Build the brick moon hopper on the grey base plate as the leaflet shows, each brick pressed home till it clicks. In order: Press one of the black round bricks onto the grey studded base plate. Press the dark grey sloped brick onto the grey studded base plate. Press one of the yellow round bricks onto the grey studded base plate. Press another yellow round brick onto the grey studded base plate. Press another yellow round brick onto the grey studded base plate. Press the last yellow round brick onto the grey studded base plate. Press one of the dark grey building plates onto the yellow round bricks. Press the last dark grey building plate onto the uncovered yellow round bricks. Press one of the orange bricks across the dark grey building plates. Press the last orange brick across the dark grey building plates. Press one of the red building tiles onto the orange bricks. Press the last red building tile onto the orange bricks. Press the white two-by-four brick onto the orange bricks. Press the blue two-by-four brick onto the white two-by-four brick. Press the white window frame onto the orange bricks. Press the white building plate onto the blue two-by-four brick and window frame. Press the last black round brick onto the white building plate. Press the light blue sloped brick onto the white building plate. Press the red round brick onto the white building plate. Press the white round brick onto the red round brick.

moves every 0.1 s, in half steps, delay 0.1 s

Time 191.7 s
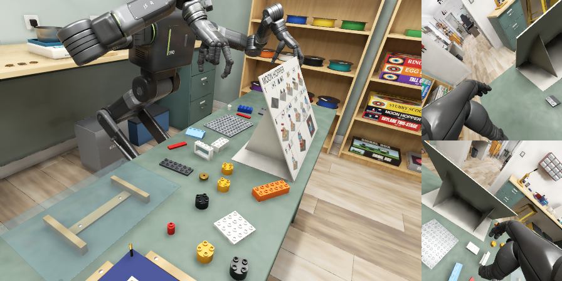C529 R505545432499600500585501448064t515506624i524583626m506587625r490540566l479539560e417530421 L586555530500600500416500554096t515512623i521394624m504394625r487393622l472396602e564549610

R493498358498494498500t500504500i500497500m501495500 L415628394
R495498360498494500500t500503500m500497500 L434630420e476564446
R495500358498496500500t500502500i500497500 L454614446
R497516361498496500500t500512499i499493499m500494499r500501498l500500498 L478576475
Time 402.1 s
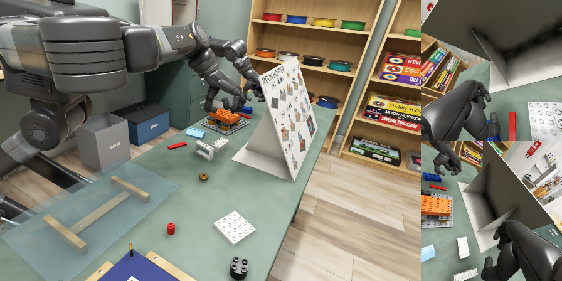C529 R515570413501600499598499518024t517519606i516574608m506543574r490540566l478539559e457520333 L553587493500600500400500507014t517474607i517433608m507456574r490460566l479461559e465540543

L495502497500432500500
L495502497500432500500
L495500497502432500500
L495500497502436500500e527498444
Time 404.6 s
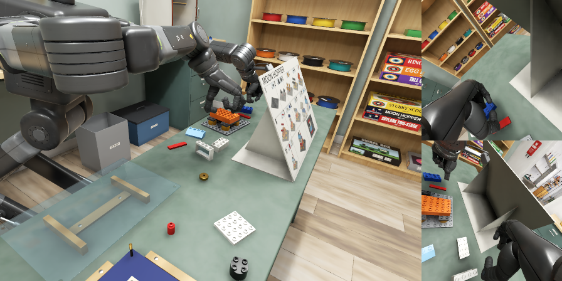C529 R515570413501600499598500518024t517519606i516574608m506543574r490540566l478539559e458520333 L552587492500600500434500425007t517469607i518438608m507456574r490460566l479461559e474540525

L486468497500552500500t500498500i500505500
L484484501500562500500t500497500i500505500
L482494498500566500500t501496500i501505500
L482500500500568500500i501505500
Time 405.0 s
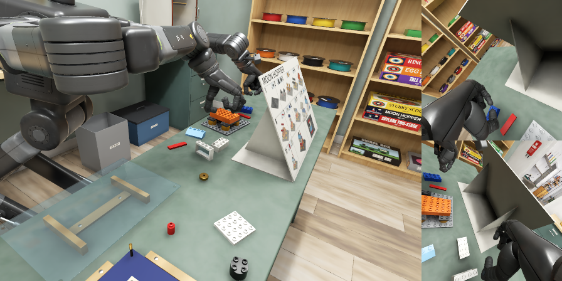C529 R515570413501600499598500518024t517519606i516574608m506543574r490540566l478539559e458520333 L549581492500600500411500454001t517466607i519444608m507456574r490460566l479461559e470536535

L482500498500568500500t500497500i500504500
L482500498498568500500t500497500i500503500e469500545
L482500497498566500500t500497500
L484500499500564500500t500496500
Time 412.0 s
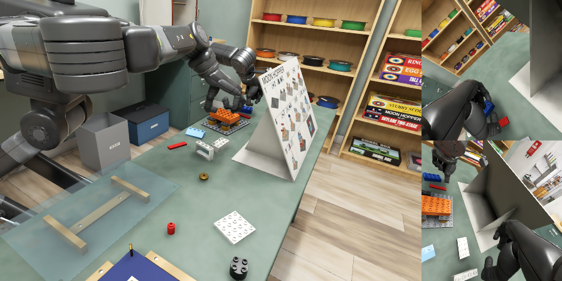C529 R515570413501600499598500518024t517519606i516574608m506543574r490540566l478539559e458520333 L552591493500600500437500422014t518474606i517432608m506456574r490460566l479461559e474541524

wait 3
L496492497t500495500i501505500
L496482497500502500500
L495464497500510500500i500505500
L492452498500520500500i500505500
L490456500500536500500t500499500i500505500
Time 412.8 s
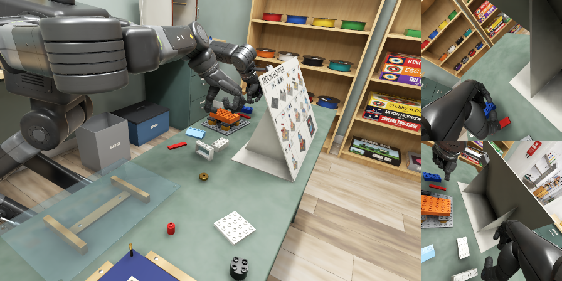C529 R515570413501600499598500518024t517519606i516574608m506543574r490540566l478539559e458520333 L552588492500600500435500424008t518469607i518437608m506456574r490460566l479461559e474539525

L486468499500550500500t500498500i501505500
L484486499500562500500t500497500i501505500
L482496497500566500500t500497500i501505500e470500557
L482500498500566500500t500497500i500505500e469500555
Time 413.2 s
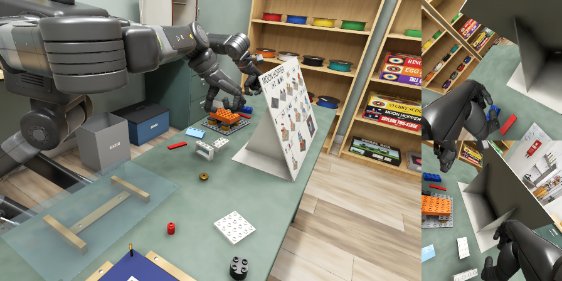C529 R515570413501600499598499518024t517519606i516574608m506543574r490540566l478539559e458520333 L550581493500600500414500449002t518467607i519442608m506456574r490460566l479461559e470537534

L482500498498566500500t500497500i500505500e468502551
L482500498498568500500t500497500
L482500498498568500500t500497499
L484500499500566500500t500496500i500501499
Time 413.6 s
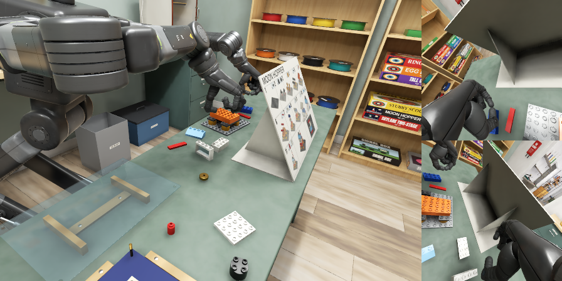C529 R515570413501600499598499518024t517519606i516574608m506543574r490540566l478539559e457520333 L547581493500600500400500493000t518463607i519448609m506456574r490460566l479461559e464536545

L486502497500560500500t500496500
L486514497500548500500t500496500
L490528498500532500500t500499499i500502499
L492546498500518500500t500499498i501504498m500500498r500499498l500500499
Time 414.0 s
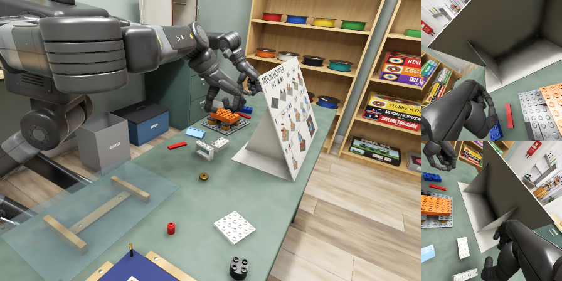C529 R515570413501600499598500518024t517519606i516574608m506543574r490540566l478539559e457520333 L544582493500600500406500533000t518460607i519448608m506456574r490460566l479461559e460538550

L495558497m500500497r500500497l500500497
L496552499m500500497r500500497
L496532497m500500497r500500497l500500498
L496514497m500500497l500499498
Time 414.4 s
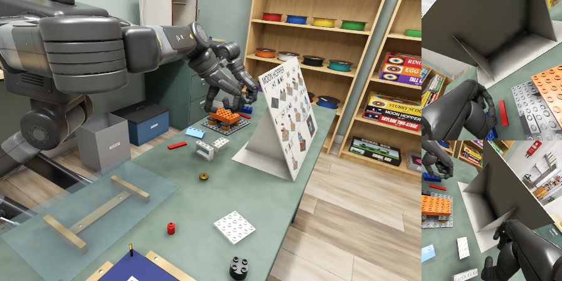C529 R515570413501600499598500518024t517519606i516574608m506543574r490540566l478539559e458520333 L544591493500600500409500541000t517461606i520449608m506456571r490460563l479461557e459542550

Lr500499498e505500495
hold
hold
hold
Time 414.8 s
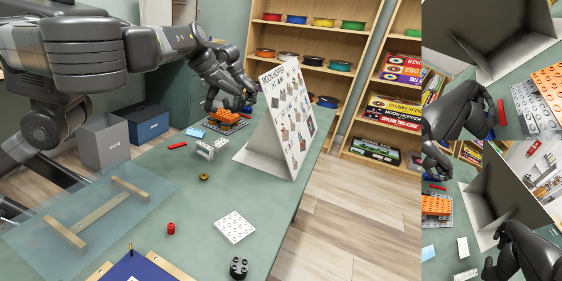C529 R515570413501600499598500518024t517519606i516574608m506543574r490540566l478539559e458520333 L544593493500600500409500541000t517461606i520449608m506456569r490459561l478460555e459542550

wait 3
L498512500i500502499
L500526502
L498540500i500501499
L496544497
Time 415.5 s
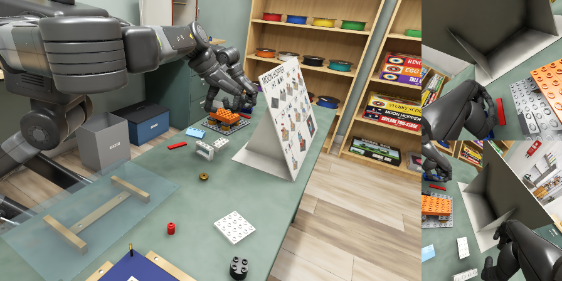C529 R515570413501600499598499518024t517519606i516574608m506543574r490540566l478539559e458520333 L544596493500600500409500541000t517461606i519449608m506456568r490459561l478460555e458543550

L496538497
L496530497
L496522497
L496518497
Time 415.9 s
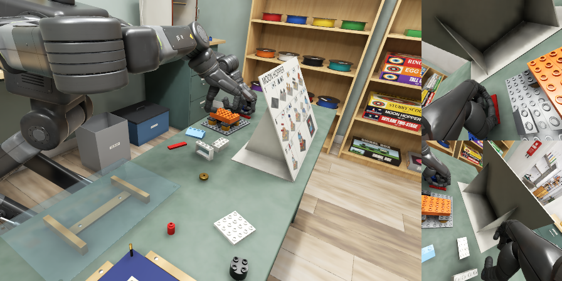C529 R515570413501600499598500518024t517519606i516574608m506543574r490540566l478539559e458520333 L544603493500600500409500541000t517461606i519449608m506456568r490459561l478460555e458547549

L502512498
L511510498
L527510497t500496499i500502500m500500499r500499499
L539510498m500499498r500499498l501500499
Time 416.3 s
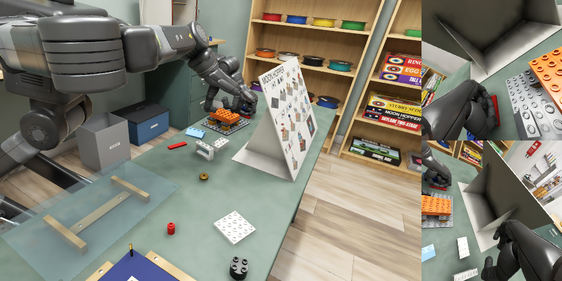C529 R515570413501600499598499518024t517519606i516574608m506543574r490540566l478539559e458520333 L546604493500600500409501541000t517461605i520450606m506456568r490459561l478460555e459548548

L535510497t501496499i501503500m500500497r500499498l500500498
L523508498m500500498r500499498
L509500498m500500498l500499499
L498496498t501496498i500503498
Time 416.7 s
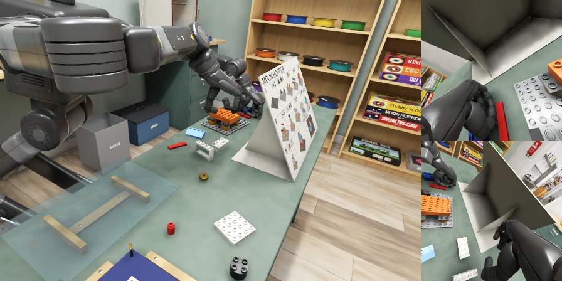C529 R515570413500600499598500518024t517519606i516574608m506543574r490540566l478539559e458520333 L553605493500600500409500541000t518461606i520450607m506456566r490458558l478459553e463548543

L496488497r500500499l501500499
L496476497i500503498
L496464497t500500499i499498499m500500502r500501501l501501501e507482497
L496458497t500507501i498489501m500500506r500502503l500501504
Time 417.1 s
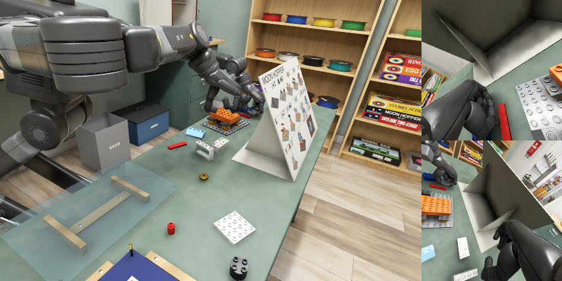C529 R515570413501600499598499518024t517519606i516574608m506543574r490540566l478539559e458520333 L553602493500600500409500541000t518461606i520450607m506456565r490458558l479459552e463547543

L496470497t500511501i498484500m500502508r500502507
L496488497t500511501i498486501m500500504l501502504
Lt500507500i499492500m500500502r500500504l501502503
Lm500499503r500500502l500501502
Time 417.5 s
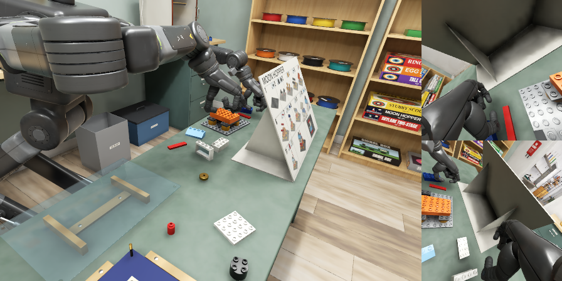C529 R515570413501600499598499518024t517519606i516574608m506543574r490540566l478539559e458520333 L553598493500600500409500541011t517471607i517434608m506457571r490460564l479461557e463544544

Lm500500503l500500501
L496496497l500499501
L496490497
L496474497500496500500
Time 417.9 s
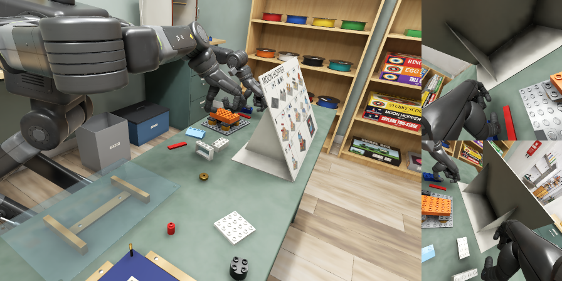C529 R515570413501600499598500518024t517519606i516574608m506543574r490540566l478539559e458520333 L553597493500600500409500541014t518473607i517432608m506457574r491460566l479461559e463544544

L496456497500488500500
L496450497500472500500
L495460497500456500500
L494478499500444500500
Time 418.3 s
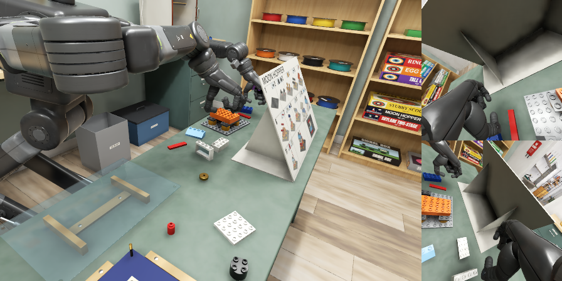C529 R515570413501600499598499518024t517519606i516574608m506543574r490540566l478539559e458520333 L553589493500600500404500529014t518473607i517432608m506457574r491460566l479461559e464541544

L495490497500436500500
L495498497502432500500e521496467
L495500495502432500500
L496500497502432500500
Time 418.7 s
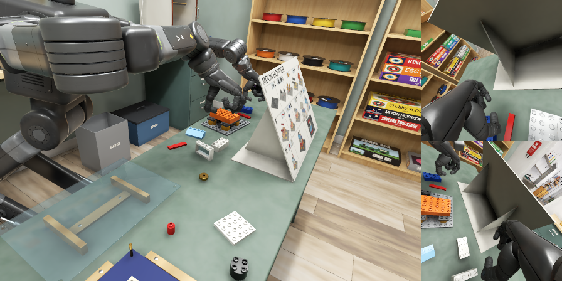C529 R515570413501600499598500518024t517519606i516574608m506543574r490540566l478539559e457520333 L553587493500600500401500485014t518473607i517432608m506457574r491460566l479461559e466539541

L496502497500432500500
L496500497500434500500
L495500497500436500500e527500444
L494502499502446500500
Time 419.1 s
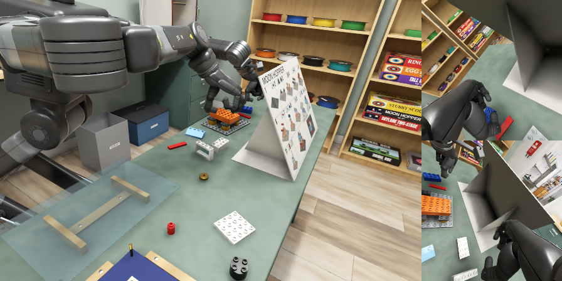C529 R515570413501600499598500518024t517519606i516574608m506543574r490540566l478539559e457520333 L552587493500600500418500442014t518473607i517432608m506457574r491460566l479461559e471539532

L494502499502458500500
L496508499500474500500
L496516497500488500500
L496520497
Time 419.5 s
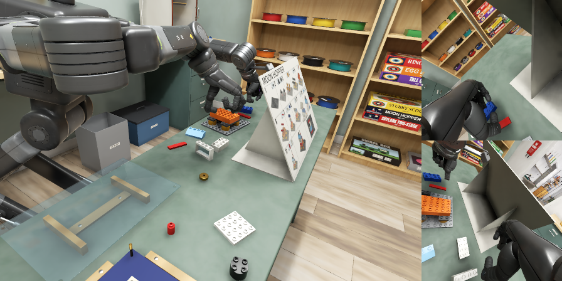C529 R515570413501600499598499518024t517519606i516574608m506543574r490540566l478539559e458520333 L552588493500600500436500423014t518473607i517432608m506457574r491460566l479461559e474539525

L496518497
L498512500
hold
hold
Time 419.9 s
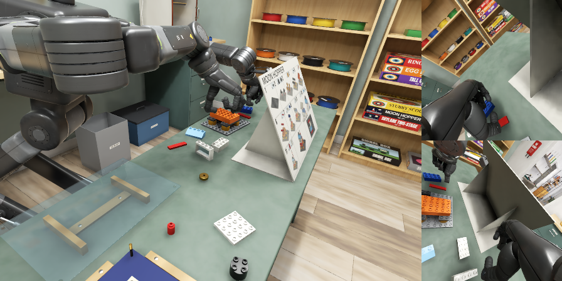C529 R515570413501600499598500518024t517519606i516574608m506543574r490540566l478539559e458520333 L552591493500600500437500423014t518473607i517432608m506457574r491460566l479461559e474541524

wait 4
L496492497t500495500i501505500
L496482497500502500500
L494464499500510500500i500505500
L492452500500520500500i500505500
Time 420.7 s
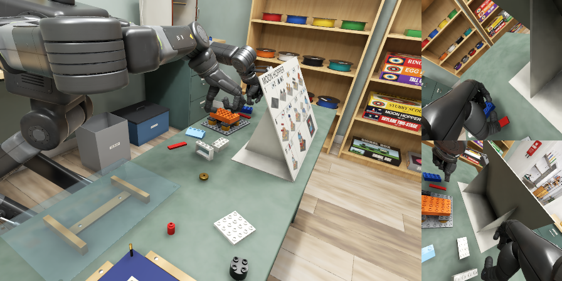C529 R515570413501600499598500518024t517519606i516574608m506543574r490540566l478539559e458520333 L552590493500600500436500423009t518470607i518436608m506457574r491460566l479461559e474540524

L488456500500536500500t500499500i500505500e486478538
L486468497500552500500t500499500i501505500
L484486497500562500500t500497500i501505500
L484496499500566500500t500496500i501505500
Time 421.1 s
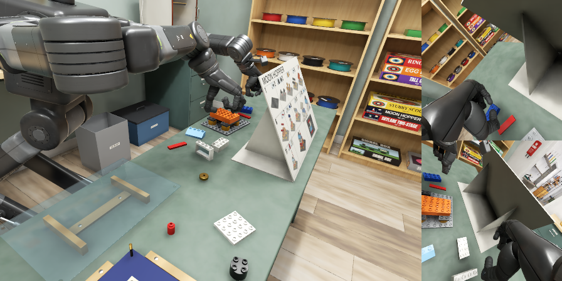C529 R515570413501600499598499518024t517519606i516574608m506543574r490540566l478539559e458520333 L551581493500600500420500440004t518468607i518441608m506457574r491460566l479461559e472536532

L482500498500568500500i500505500
L482500498498568500500t500497500i500505500e468504551
L482500498498568500500t500497500e469502545
L484500501500566500500t500497499
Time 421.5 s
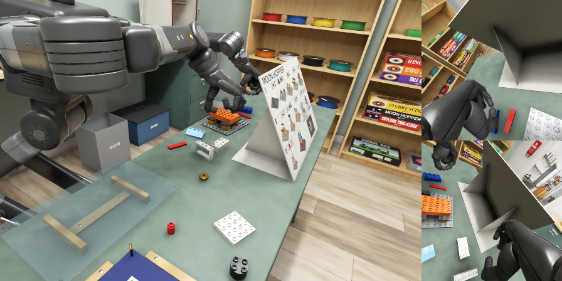C529 R515570413501600499598500518024t517519606i516574608m506543574r490540566l478539559e458520333 L548581493500600500402500483000t518464607i519447608m506457574r491460566l479461559e465536543

L484502499500564500500t500496499
L484504499500560500500t500495499
L486512499498548500500
L490528498500532500500t500499499i500503498m500500499
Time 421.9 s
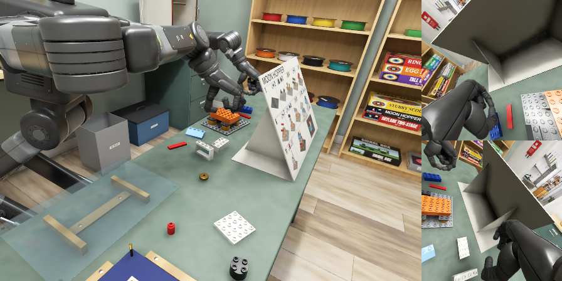C529 R515570413501600499598500518024t517519606i516574608m506543574r490540566l478539559e457520333 L545581493500600500404500527000t518460607i519448609m506457574r491460566l479461559e460537550

L493548496500518500500t500499498i501503497m500500497r499499498l500500498
L496558497r500500497
L496550499m500500497r500500497l500500497
L496532499i500502499m500500497r500500497l500499498
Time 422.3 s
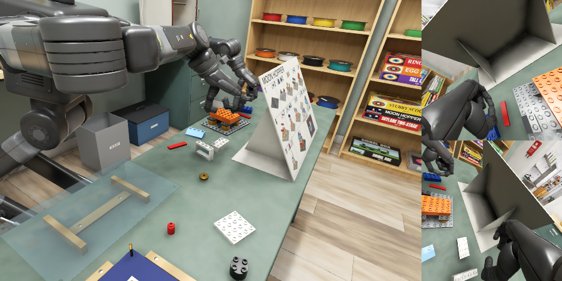C529 R515570413501600499598500518024t517519606i516574608m506543574r490540566l478539559e457520333 L544589493500600500409500542000t517460606i519449607m506456572r490459564l479461558e459541551

hold
Lm500500498r500499499l500499499
L496500497r500499499
hold
hold
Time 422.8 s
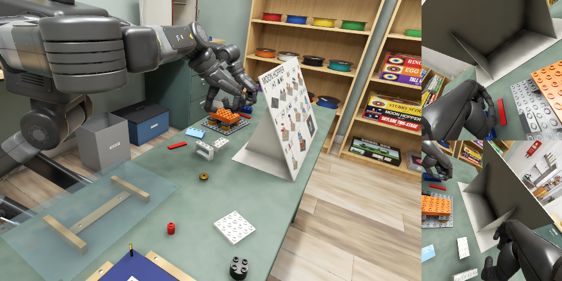C529 R515570413501600499598500518024t517519606i516574608m506543574r490540566l478539559e457520333 L544593493500600500409500542000t517461606i519449608m507456568r490459561l478460555e458543550

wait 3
L496514497e505502495
L498530498
L498542500
L496542497
L496536497
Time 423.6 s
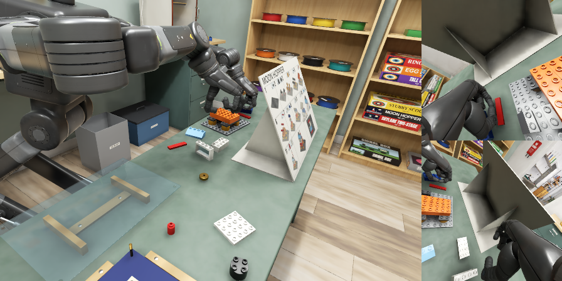C529 R515570413501600499598500518024t517519606i516574608m506543574r490540566l478539559e458520333 L544598493500600500409500542000t517461606i519449608m507456568r490459561l478460555e458544550

L496528497
L496522497
L496518497
L502512498
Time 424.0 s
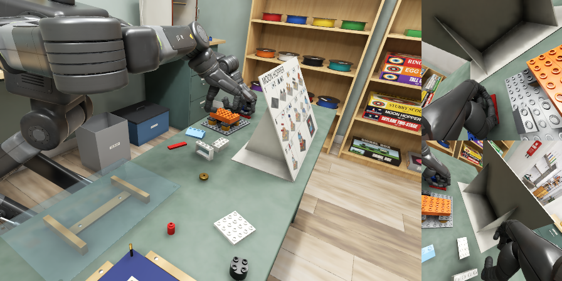C529 R515570413501600499598499518024t517519606i516574608m506543574r490540566l478539559e458520333 L544604493500600500409500542000t517461606i519449607m507456568r490459561l478460555e458547549

L511512498i500501500
L527510497t501496499i501502500m500500499r500500499l501500499
L539510498m500499498r500499498l501500498
L535510497i500502500
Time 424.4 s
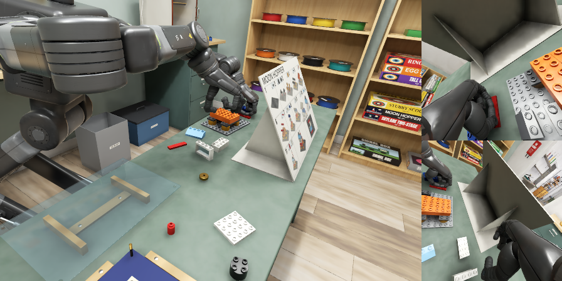C529 R515570413501600499598499518024t517519606i516574608m506543574r490540566l478539559e458520333 L547604493500600499409501542000t517461605i520450606m507456568r490459560l478460555e460547547

L523510498m500499498r499499498l500499498
L509500498i500503498m500500498
L500498498
L498488498r500500499
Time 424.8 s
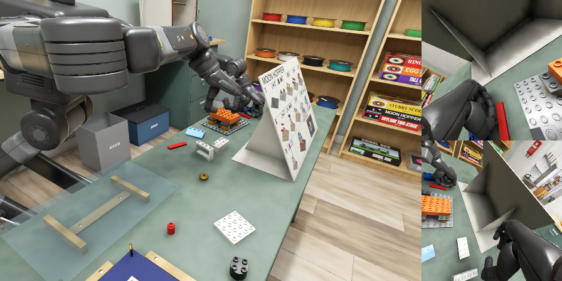C529 R515570413501600499598500518024t517519606i516574608m506543574r490540566l478539559e458520333 L553606493500600500409500542000t518461606i520450607m507455565r490458558l479459552e463548543

L498476498
L496462497t500500499i499498500m500500502r500501501l501501501
L494458499t500507501i499489501m500500506r500501505l500501502
L495470497t500511501i498484501m500501508r500503505l500501504
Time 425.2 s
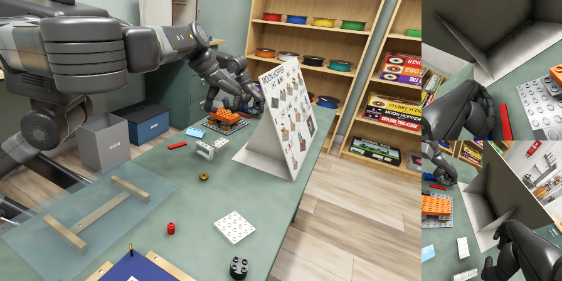C529 R515570413501600499598500518024t517519606i516574608m506543574r490540566l478539559e458520333 L553601493500600500409500542000t518461606i519449607m507456565r490458558l479459552e463546543

L496488497t500511501i498486500r500501506l500501503
Lt500508501m500500504r500500505
Lt500504500l500500502
hold
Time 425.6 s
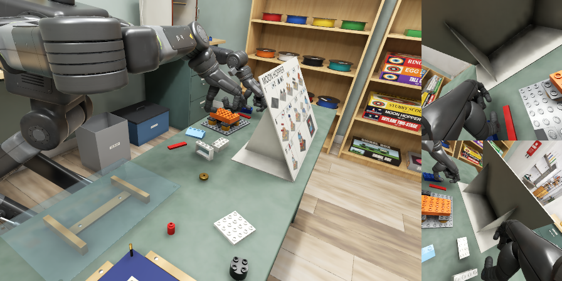C529 R515570413501600499598499518024t517519606i516574608m506543574r490540566l478539559e458520333 L553598493500600500409500542012t518472607i517433608m507457573r490460565l478460556e463545544

L496496497e505496493
L496490497l501500501
L496474497500496500500l501500501
L495456497500486500500
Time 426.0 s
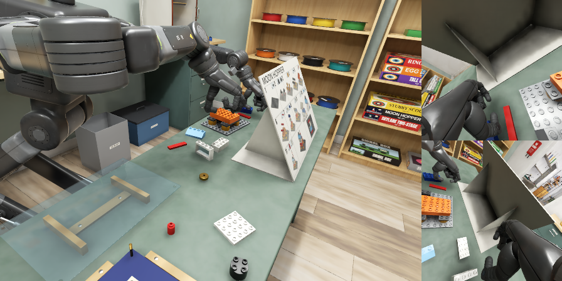C529 R515570413501600499598500518024t517519606i516574608m506543574r490540566l478539559e458520333 L553597493500600500409500542015t518474607i517432607m507456574r490459566l478460558e464544544

L496450497500472498500l500501501
L494460499500456500500
L494478499502444500500
L495490497502436500500
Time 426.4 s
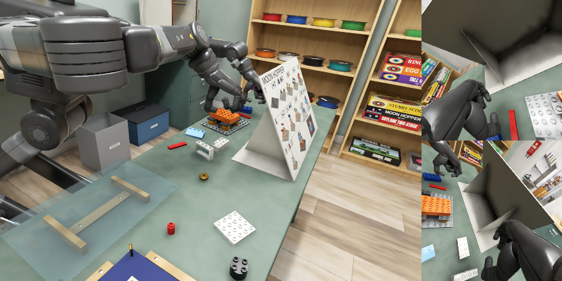C529 R515570413501600499598499518024t517519606i516574608m506543574r490540566l478539559e458520333 L553589493500600499403500525015t518474607i517432607m507456574r490460566l478461559e464540545

L497498495500434500500e521496467
L496500497500434500500
L496500497500432500500
L495502497502432500500
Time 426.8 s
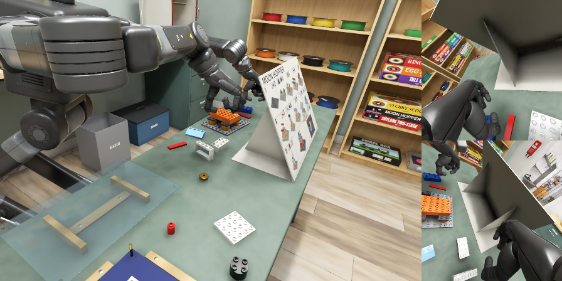C529 R515570413501600499598499518024t517519606i516574608m506543574r490540566l478539559e457520333 L553587493500600500402500480015t518474607i517432607m507456574r490460566l478461559e467538540

L495502497502434500500
L495500497500436500500e527500444
L495502497500444500500
L496502499500458500500
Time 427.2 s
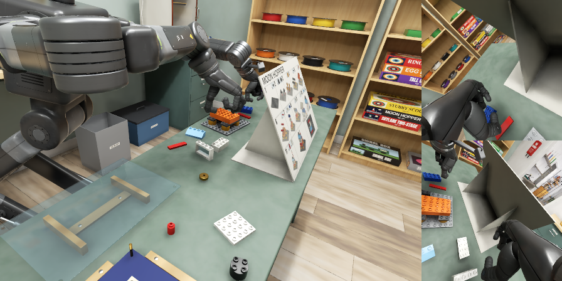C529 R515570413501600499598500518024t517519606i516574608m506543574r490540566l478539559e457520333 L552587493500600500421500438015t518474607i517432607m507456574r490460566l478461559e472539530

L496508499500474500500
L496516499
L496520497
L496518497
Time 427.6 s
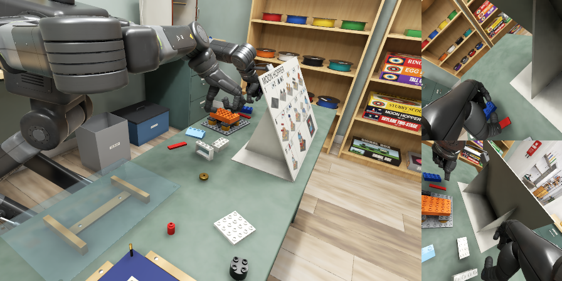C529 R515570413501600499598499518024t517519606i516574608m506543574r490540566l478539559e458520333 L552589493500600500436500423015t518474607i517432607m507456574r490460566l478461559e474539525

hold
L496504497
hold
hold
hold
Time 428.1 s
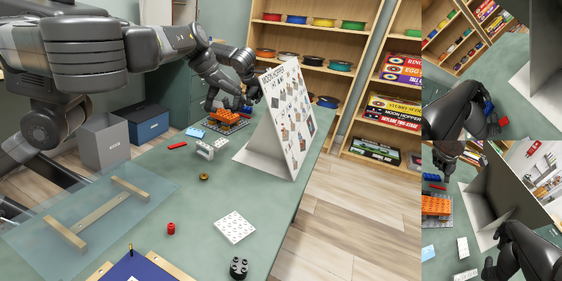C529 R515570413501600499598500518024t517519606i516574608m506543574r490540566l478539559e458520333 L552591493500600500436500423015t518474607i517432607m507456574r490460566l478461559e474540525

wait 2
L498492500t500495500i501505500
L496484499
L494464499500508500500i501505500
L492452498500520500500i500505500
L490454498500538500500t500499500i500505501
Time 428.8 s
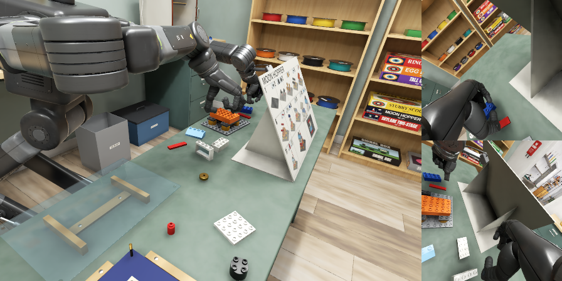C529 R515570413501600499598500518024t517519606i516574608m506543574r490540566l478539559e458520333 L552588493500600500434500425008t518470607i518437608m507456574r490460566l478461559e474539526

L486470499500552500500t500498499i500505500e480484549
L484486499500562500500t500497500i501505500
L484494499500564500500t500496500i501505500
L482500498500566500500t500496500i501505500
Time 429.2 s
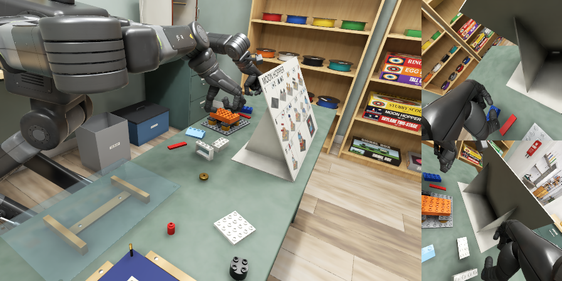C529 R515570413501600499598499518024t517519606i516574608m506543574r490540566l478539559e457520333 L550581493500600500414500450002t518467606i518443608m507456574r490460566l478461559e470535535

L482500498500568500500i500504500
L482500498500568500500t500497500
L482500498500568500500t500497500e475504536
L484500499498564500500t500496500e478502530
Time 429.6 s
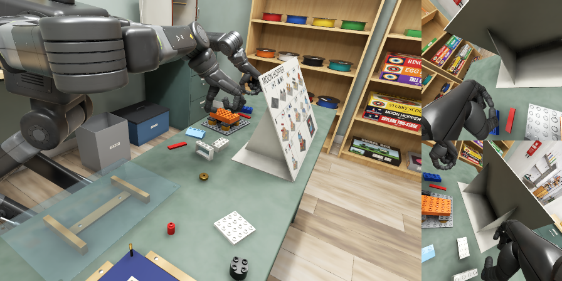C529 R515570413501600499598500518024t517519606i516574608m506543574r490540566l478539559e457520333 L547581493500600500400500494000t518463606i519448608m507456574r490460566l478461559e464537545

L486502499498560500500t500496500
L488514500500546500500t500498499i500501499
L490528498500534500500t500498498i501504498m499500499r500500498l501500499
L492546498500518500500m500500497r500500497l501499498
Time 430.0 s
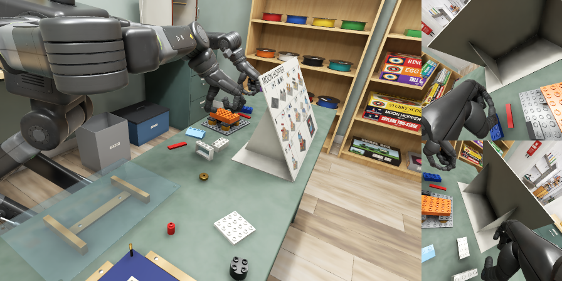C529 R515570413501600499598500518024t517519606i516574608m506543574r490540566l478539559e458520333 L545582493500600500406500534000t518460607i519448609m507456574r490460566l478461559e460537550

L494558499r500500497l501499498
L496552499m500500497r500500497l500500498
L496532497m500500497r500500497l500500498
L496514497
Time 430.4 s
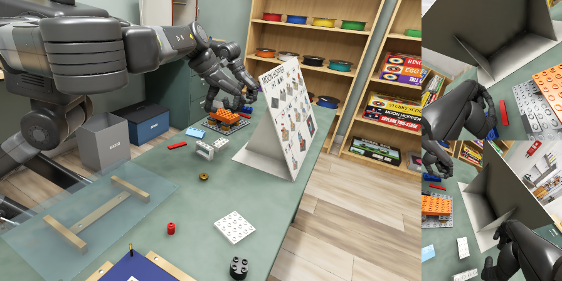C529 R515570413501600499598500518024t517519606i516574608m506543574r490540566l478539559e458520333 L544591493500600500409500542000t517461606i520449608m507456571r490460563l479460557e459541551

Lr500499498
Lm500500499
hold
hold
Li500501499
Lt500498499
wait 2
L496514497
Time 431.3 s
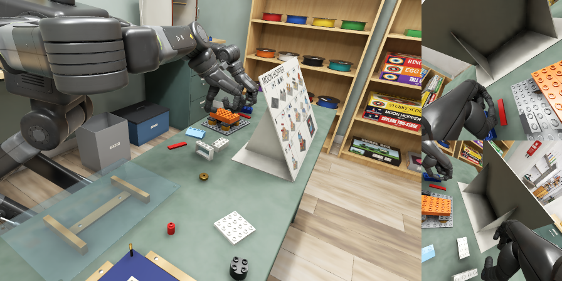C529 R515570413501600499598500518024t517519606i516574608m506543574r490540566l478539559e458520333 L544593493500600500409500542000t517461606i519449608m507456568r490459561l479460555e459542551

L496528497
L496540497
L496542497
L496538497e504514491
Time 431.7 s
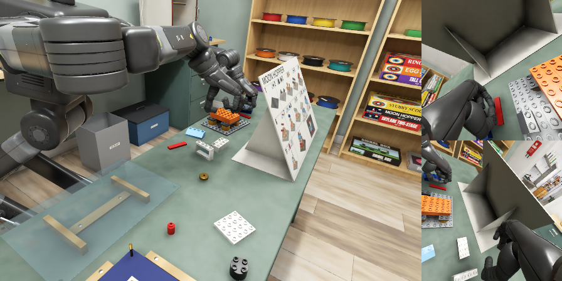C529 R515570413501600499598500518024t517519606i516574608m506543574r490540566l478539559e458520333 L544599493500600500409500542000t517461606i519449608m507456568r490459561l479460555e458544550

L496530497t500499499
L496522497
L496518497
L502512498
